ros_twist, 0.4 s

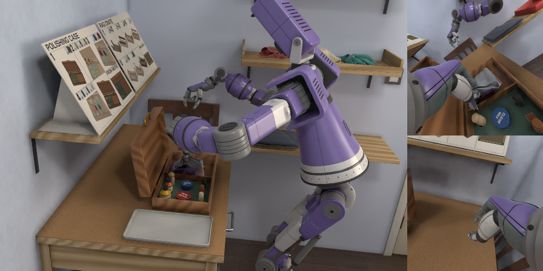R 620 -249 176, 7 45 -89, 97 19 17, 15, tips 15 26 124, 15 68 125, 6 44 75, -10 40 66. L 426 201 129, 5 -17 -99, -28 94 -17, 0, tips 15 -40 123, 18 -54 124, 7 -45 63, -10 -43 56. Base. Camera -147 1474 826, 34 -85 -39, -92 -39 5

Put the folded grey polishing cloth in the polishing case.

right_twist: {linear: {x: 0.000, y: 0.000, z: 0.000}, angular: {x: 0.00, y: 0.00, z: 0.00}}
right_gripper: {position: 0.015}
right_thumb: {thumb_x: 0.000, thumb_y: 0.000, thumb_z: 0.000}
right_index: {index_x: 0.000, index_y: 0.000, index_z: 0.000}
right_middle: {middle_x: 0.000, middle_y: 0.000, middle_z: 0.000}
right_ring: {ring_x: 0.000, ring_y: 0.000, ring_z: 0.000}
left_twist: {linear: {x: 0.020, y: -0.061, z: -0.017}, angular: {x: 0.34, y: 0.11, z: 0.02}}
left_gripper: {position: 0.000}
left_thumb: {thumb_x: 0.000, thumb_y: 0.000, thumb_z: 0.000}
left_index: {index_x: 0.000, index_y: 0.000, index_z: 0.000}
left_middle: {middle_x: 0.000, middle_y: 0.000, middle_z: 0.000}
left_ring: {ring_x: 0.000, ring_y: 0.000, ring_z: 0.000}
cmd_vel: {linear: {x: 0.000, y: 0.000}, angular: {z: 0.000}}
